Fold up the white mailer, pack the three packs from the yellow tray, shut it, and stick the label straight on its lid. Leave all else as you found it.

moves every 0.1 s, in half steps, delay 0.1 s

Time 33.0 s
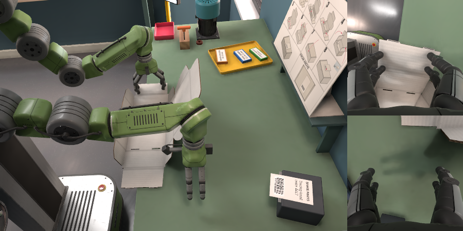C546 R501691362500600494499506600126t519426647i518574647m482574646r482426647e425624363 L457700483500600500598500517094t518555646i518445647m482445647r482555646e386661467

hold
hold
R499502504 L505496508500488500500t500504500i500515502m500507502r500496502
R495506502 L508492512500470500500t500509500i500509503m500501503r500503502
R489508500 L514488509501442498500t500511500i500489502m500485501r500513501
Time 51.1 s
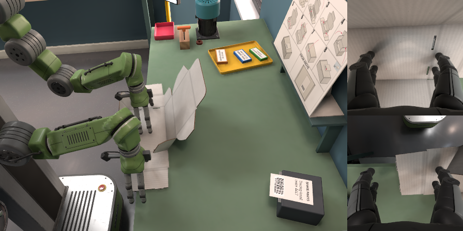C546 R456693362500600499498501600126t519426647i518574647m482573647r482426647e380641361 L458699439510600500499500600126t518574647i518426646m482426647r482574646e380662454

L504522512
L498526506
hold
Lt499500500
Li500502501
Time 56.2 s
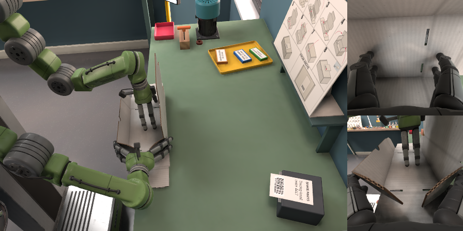C546 R455697400493529596600500507126t519411637i518604627m482600630r482410637e392645354 L460700442512599500499500600126t518575646i518425646m482426647r482574646e380661455

R512502507503500499500t500497498r500513508 Li500517505
R514500508503500499500r500513507
R514500508m500501499r500511505 Lt499489504i500517506
R513500505r500505501 Lt499488504
R511500504500500500500t500505503i500493505m500496503r500505502 L496522500i500518506
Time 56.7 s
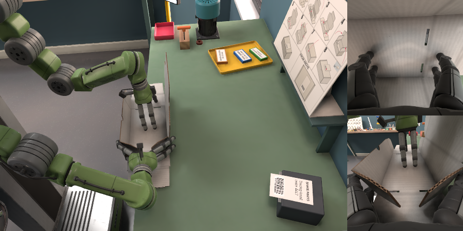C546 R458697401493526596600500507126t519408635i518604627m482602629r482422644e395645353 L460700442512599500498500600126t518575646i518425646m482426647r482574646e380661455

Rt500510505i500487509m500489508r500513505 L494516500500498500500
Rt500512506i500483512m500485511r500520507 L493502502t499488504
R503500503t500509504m500488508 L490490509t500488504i500518506
R500502504t500508504i500485508m500488506r500521506 L488484538503510499500
R497504503i500488506r500519506 L488484570503522499500t501498500i500508502
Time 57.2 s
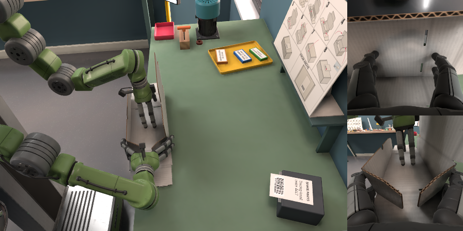C546 R459697401493526596600501507126t519422642i518592636m482590637r482426645e396645353 L459698445511599501500499600108t517564650i518440651m482426647r482574646e379661456

R495506502i500489506m500490505 L487486596504532501500t501508498i500493498
R495508502500500500500 L489490607504538501500t501510497i500486496
R490508503500504500500e502500501 L491494608506544502500i500486495e503508527
R486508503500508500500e475512503 L493494604506548500500e507504515
R484508503500508500500 L497494587504558500500t500502499
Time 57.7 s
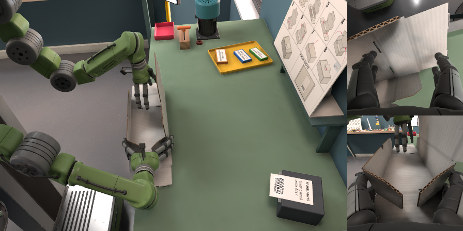C546 R459697401495526596600501505126t519425644i518591636m482590637r482426646e394645353 L456696472511599500535497594126t519573647i518428647m482426647r482574646e379662463

R485508501501506498500 L502494567502572501500
R489508500501504498500 L508496546500586500500i500499500
L509496527501594498500
L503498510502596494500
L496498494503594493500
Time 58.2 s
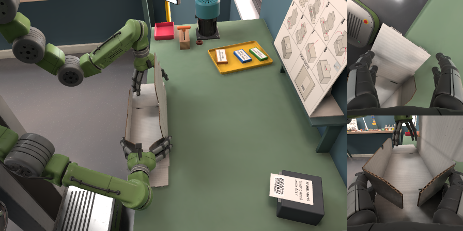C546 R458697401498526597600500502126t519425644i518591636m482590637r482426646e391646354 L458695483509599492590495542126t519574646i518426646m482426647r482574646e383661468

L493498491502576494500
L495498492501554496500
L496500494501528498500
hold
hold
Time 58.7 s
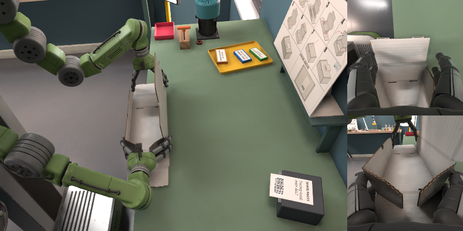C546 R458697401498526597600500502126t519425644i518591636m482590637r482426646e391646354 L457695481508599490600492501126t519574646i518426646m482426647r482574646e383661468

hold
Lt500501499i500499499m500499499r500501499
Lt500508496i500492496m500492496r500508496
Lt500517489i500482490m500482489r500518490
Lt500522484i500476485m500476485r500524485
Lt500519485i500480486m500479486r500521486
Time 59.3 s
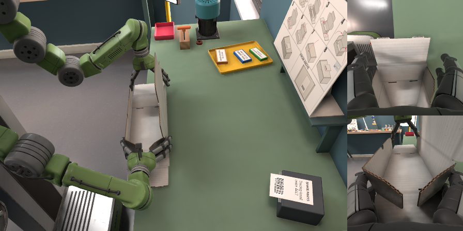C546 R458697401498526597600500502126t519425644i518591636m482590637r482426646e391646354 L457695481508599490600492502126t519591636i518410638m482410638r482590638e383661468

Lt500510491
hold
hold
hold
L499498491
L498498478501498498500
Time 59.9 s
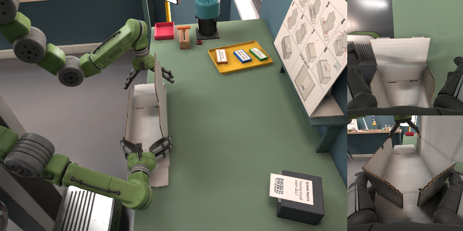C546 R458697401498526597600500502126t519425644i518591636m482590637r482426646e391646354 L457695480508599490600492502126t519601627i518398629m482398629r482603629e383661467

L496496464501496498500
L497496456500496500500
L498498461499496502500
L498498471
L499498487498498499500
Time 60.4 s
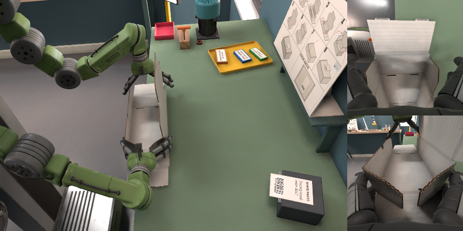C546 R458697401498526597600500502126t519425644i518591636m482590637r482426646e391646354 L456694471509599490600492505126t519601627i518398629m482398629r482603629e381662464

R493508502
L498500499
hold
Lt500495506i500505505m500505504r500495504
Lt500484513i500512509m500516511r500484511
Lt500475517i500516511m500516511r500484511
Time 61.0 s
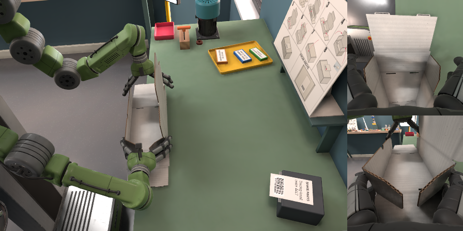C546 R457697401498526597600500502126t519425644i518591636m482590637r482426646e391646354 L456694470509599489599492506126t519598631i518400631m482400631r482600631e381662464

Lt500485510i500517510m500499499r500483510
Lt500480510i500517509r500483509
Lt500478509i500518508m500498499r500482508
Li500518507m500514509r500498502
Lt500489503i500518505m500517510r500507497
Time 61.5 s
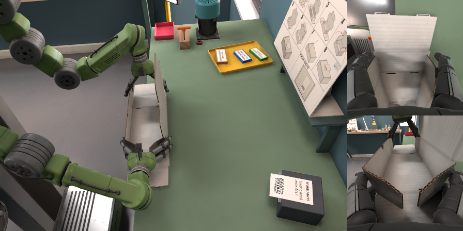C546 R458697401498526597600500502126t519425644i518591636m482590637r482426646e391646354 L457694470509599489599491506119t519563651i518427646m482405635r482575646e381662464

Lt500495501i500519504m500517509r500498501
Lt500496501i500519503m500518508r500494502
Lt500495500i500519502m500518507
Lt500494500i500515500m500518506
Lt500494500i500511500m500518505
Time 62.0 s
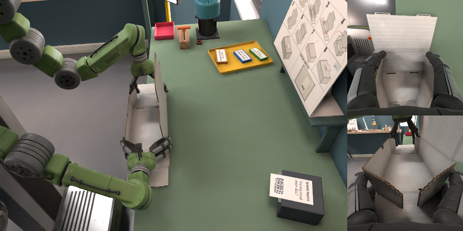C546 R457697401498526597600500502126t519425644i518591636m482590637r482426646e391646354 L456694470509599489599492506080t519552653i518456652m482430648r482576645e381662464

Lt500492500i500508499m500519504
Lt500492499i500506498m500519503
Lt500493498i500505498m500519502
hold
hold
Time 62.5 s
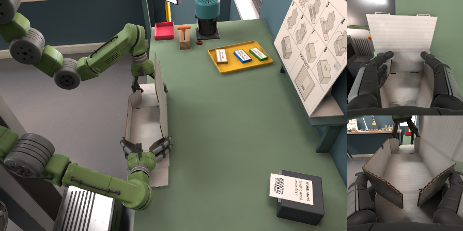C546 R457697401498526597600500502126t519425644i518591636m482590637r482426646e391646354 L456694470509599489599492506056t519540651i518468650m482452652r482576645e381662464

L498498499502500501500
L499498497
hold
hold
L499498497
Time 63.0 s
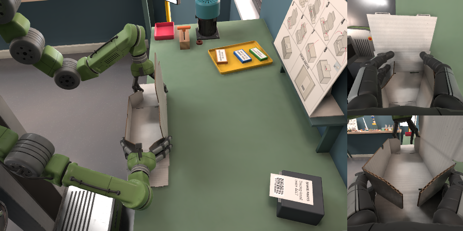C546 R457697401498526597600500502126t519425644i518591636m482590637r482426646e391646354 L456694470509599490600492505055t518540651i518468650m482456653r482576645e381662464

hold
hold
L500498496
L500498496503500499500
hold
